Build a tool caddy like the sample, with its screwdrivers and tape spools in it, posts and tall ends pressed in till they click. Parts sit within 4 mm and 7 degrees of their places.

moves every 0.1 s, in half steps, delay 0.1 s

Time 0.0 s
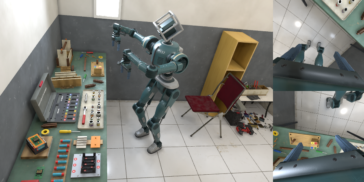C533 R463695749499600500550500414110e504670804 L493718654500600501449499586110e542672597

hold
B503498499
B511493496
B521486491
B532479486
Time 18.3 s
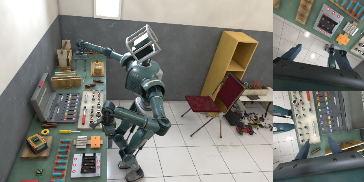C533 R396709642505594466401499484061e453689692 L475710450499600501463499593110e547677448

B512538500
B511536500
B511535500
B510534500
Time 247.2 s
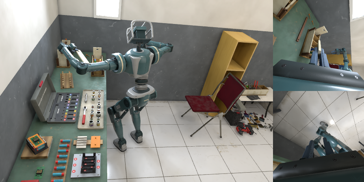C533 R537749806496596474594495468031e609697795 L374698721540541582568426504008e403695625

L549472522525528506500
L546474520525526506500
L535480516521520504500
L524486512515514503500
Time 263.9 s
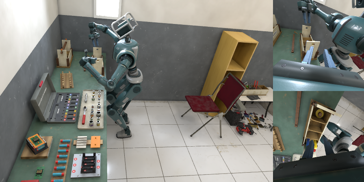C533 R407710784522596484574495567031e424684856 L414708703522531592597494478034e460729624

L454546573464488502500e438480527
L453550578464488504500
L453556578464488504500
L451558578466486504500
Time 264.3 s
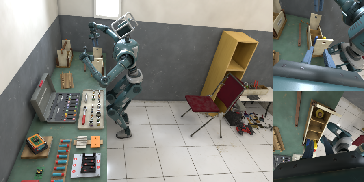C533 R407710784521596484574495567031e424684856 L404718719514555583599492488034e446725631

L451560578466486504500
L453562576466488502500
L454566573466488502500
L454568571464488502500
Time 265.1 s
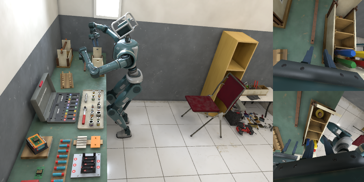C533 R407710784522596484574495567031e424684856 L386746748500588547600495509034e423719661

L473580541466488504500
L477582533470490503500
L485566521480494502500
L494548509490496502500
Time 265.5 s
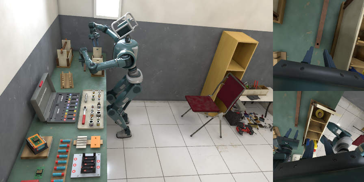C533 R407710784522596484574495567031e424685856 L381762755497596528599499516034e419719675

L498524502
hold
hold
L498510500
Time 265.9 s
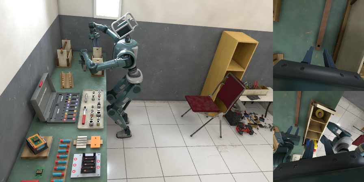C533 R407710784522596484574495567031e424685856 L381765756495596526599500517034e419720675

L496520501
L498532502
L499534504
L501532504
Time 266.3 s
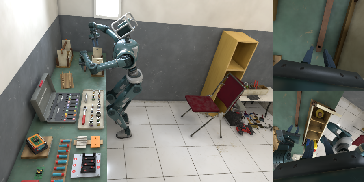C533 R407710784522596484574495567031e424685856 L380770756496596527599500517034e420722676

L500526502
L500514502
hold
hold
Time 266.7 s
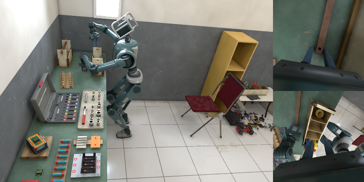C533 R407710784522596484574495567031e424685856 L380774757495596526599500517034e420724677

L500500500500500500466
hold
hold
hold
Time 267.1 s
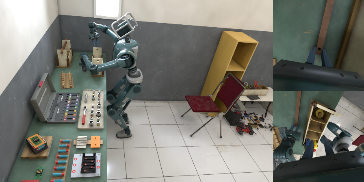C533 R407710784522596484574495567031e424685856 L380774757495596526599500517020e420724677

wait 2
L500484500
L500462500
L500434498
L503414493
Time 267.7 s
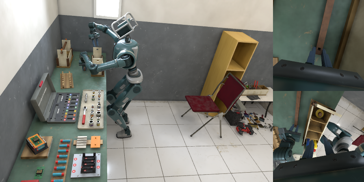C533 R407710784522596484574495567031e424685856 L380769757496596526599500517020e419721676

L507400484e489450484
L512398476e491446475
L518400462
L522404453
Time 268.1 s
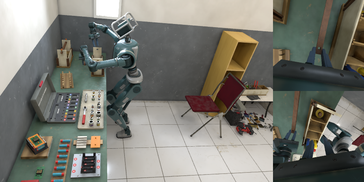C533 R407710784522596484574495567031e424684856 L382748753495596526599500516006e417711671

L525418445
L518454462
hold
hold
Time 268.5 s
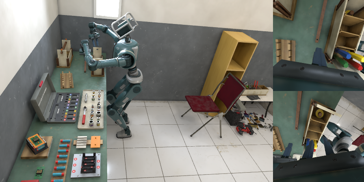C533 R407709784522596484574495567031e424684856 L386734744495596527599501517000e418706665

L497506505500500500534
L494518509
L488556514
L487594519500498498500
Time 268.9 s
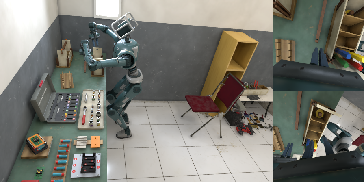C533 R407710784522596484574495567031e424684856 L385737745495596527599500516014e418709666

L489614518
L491610516
L494586509
L497560505
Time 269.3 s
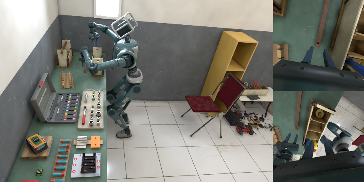C533 R407710784522596484574495567031e424684856 L383760749496596526598499517034e420720669

L500530502
hold
hold
L500508500
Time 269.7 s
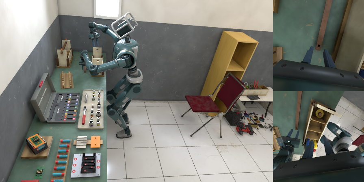C533 R407710784522596484574495567031e424684856 L383765749496596526598500517034e421722669

L498520502
L499530504
L499534504
L499532504
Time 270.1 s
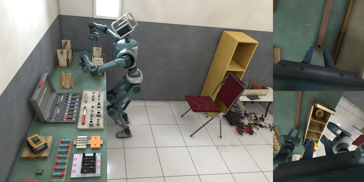C533 R407710784522596484574495567031e424684856 L383770750496596526598499518034e421724670

L501526504
L500514502
hold
hold
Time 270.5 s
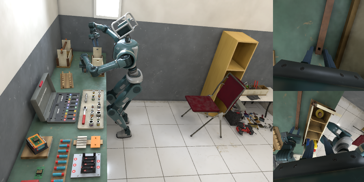C533 R407710784522596484574495567031e424684856 L383774750496596526598500518034e422726670

L500500500500500500466
hold
hold
hold
hold
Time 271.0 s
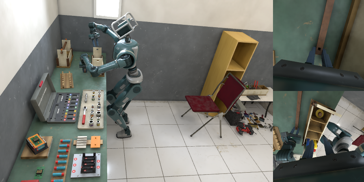C533 R407710784522596484574495567031e424684856 L383774750496596527598500518020e422726670

hold
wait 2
L500482500e494484499
L500460500
L500432498
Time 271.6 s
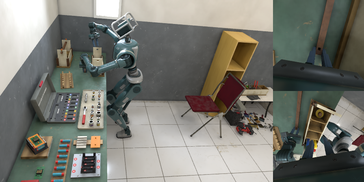C533 R407710784522596484574495567031e424684856 L382772750496596526598500518020e421723670

L503412493
L507396484
L512392474
L518396462
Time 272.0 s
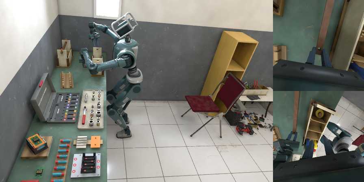C533 R407710784522596484574495567031e424684856 L384753748495596526598500517020e419714667

L524402451
L530410440
L534418431e518462440
L539428424e523466437
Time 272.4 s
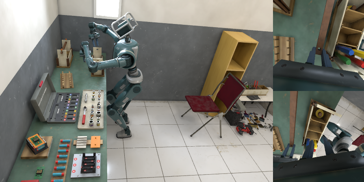C533 R407710784522596484574495567031e424684856 L389733737495596526599500517020e421706657

L540434418e532468429
L543444411e543456421
L545452409e551462420
L546460404e557476421
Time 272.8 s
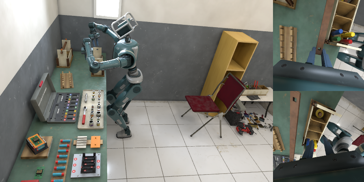C533 R407709784522596484574495567031e424684856 L398720719495596526599500517020e430698641

L547466402e571476420
L549470402e581474420
L549478402
L549484400
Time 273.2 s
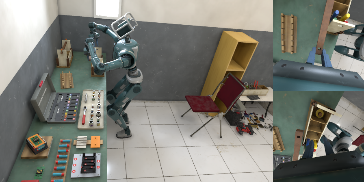C533 R407709784522596484574495567031e424684856 L408713699495596526599501517020e446694625

L549492398
L551498397
L551502397
L551510399
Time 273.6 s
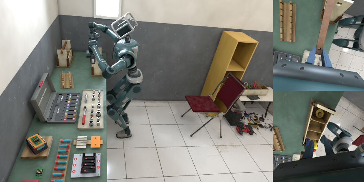C533 R407710784522596484574495567031e424684856 L418711678495596526599500517020e467696614

L551520401
L550532406
L547544410500500500500
L538562428
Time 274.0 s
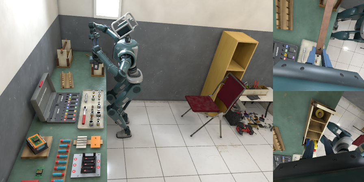C533 R407710784522596484574495567031e424684856 L429716658495596526599500517020e493696610

L530576452
L516562485
L504534509
L497512515
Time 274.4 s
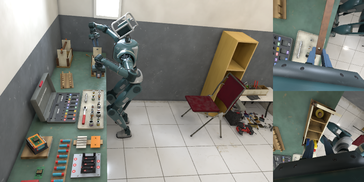C533 R407709784522596484574495567031e424684856 L434729650495597526599501517020e505694611

hold
hold
hold
L499500506
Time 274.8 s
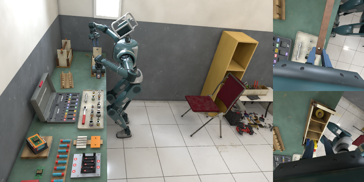C533 R407710784522596484574495567031e424684856 L434730651495597526599500517020e505694611

L498500513
L497500515
L496500513
L497500515
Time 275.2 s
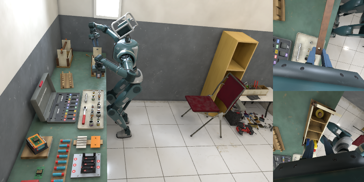C533 R407710784522596484574495567031e424684856 L433730654495597526599500517020e503695610

L499500514
L500500510
hold
hold
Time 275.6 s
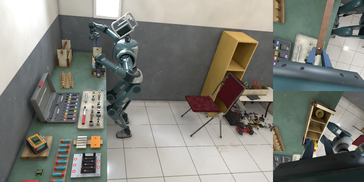C533 R407710784522596484574495567031e424684856 L433730656495597526599500517020e502695610

hold
L494500536
L486500572
L484500590
L486498590
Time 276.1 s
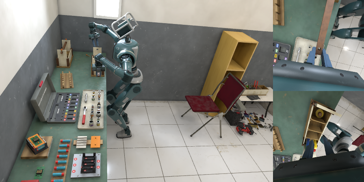C533 R407710784522596484574495567031e424684856 L431730665495597525599500517020e491698609

L485498588e408516508
L485498588
L485500588
L485500588
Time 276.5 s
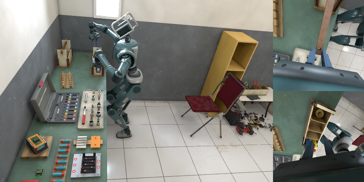C533 R407710784522596484574495567031e424684856 L428730684495597525599500517020e470702613

L485500588
L485500588
L487500586
L485498586
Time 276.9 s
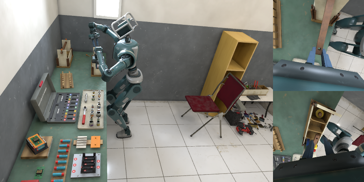C533 R407710784522596484574495567031e424684856 L425731702496597525599500517020e449703623

L485498588
L487500584e430492563
L489500563
L495500538
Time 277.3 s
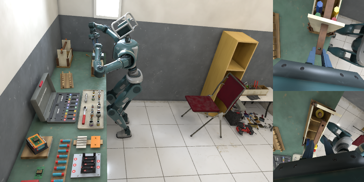C533 R407709784522596484574495567031e424684856 L422730720496597525599500517020e434702636

L497500515
L499498504
hold
hold
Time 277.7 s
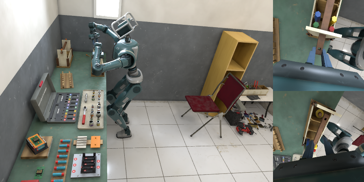C533 R407710784522596484574495567031e424684856 L422730723496596526599500517020e432702638

L501500506
L500500510
L498500511
L497500509
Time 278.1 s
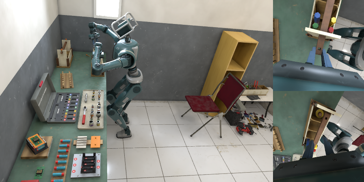C533 R407710784522596484574495567031e424684856 L422730724496596526599500517020e431702639

L499500508
L499500508
L498500511
L498500511
